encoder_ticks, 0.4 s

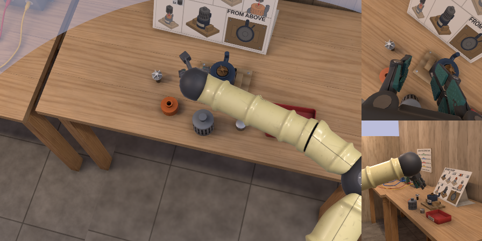R joints 107 8 85 100 -102 -67 -120, 701 292 164, 43 32 -84, 60 -80 1, 54. Torso joints 496. Camera 148 -124 1507, 28 26 -92, 52 -85 -8
3261,2144,3019,3186,884,1284,683,54,496

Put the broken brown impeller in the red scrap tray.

3244,2227,2991,3236,704,1364,769,54,496
